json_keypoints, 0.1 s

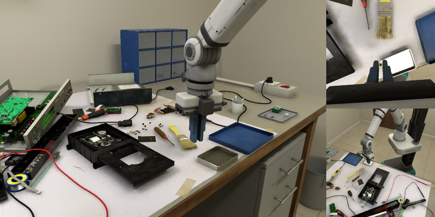R 524 297 68, 1 0 -100, 43 -90 0, 8. Camera -95 372 363, 94 2 -33, 3 -100 1
{"arm": {"points": [522.9, 296.4, 188.3, 517.8, 309.9, 68.4, 529.9, 284.2, 68.3]}}

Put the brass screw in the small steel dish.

{"arm": {"points": [521.1, 253.8, 182.1, 515.8, 266.4, 62.1, 528.1, 242.5, 62.1]}}
